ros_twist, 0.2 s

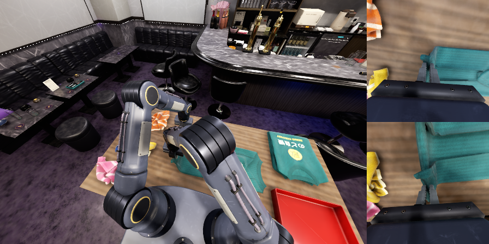R 338 144 135, 0 0 -100, -1 -100 0, 8. L 536 142 136, 1 0 -100, -1 -100 0, 8. Base. Camera 48 21 818, 63 16 -76, 25 -97 0

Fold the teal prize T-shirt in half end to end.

right_twist: {linear: {x: 0.000, y: -0.068, z: 0.079}, angular: {x: 0.00, y: 0.00, z: 0.00}}
right_gripper: {position: 0.005}
left_twist: {linear: {x: -0.002, y: -0.070, z: 0.076}, angular: {x: 0.00, y: 0.00, z: 0.00}}
left_gripper: {position: 0.005}
cmd_vel: {linear: {x: 0.000, y: 0.000}, angular: {z: 0.00}}
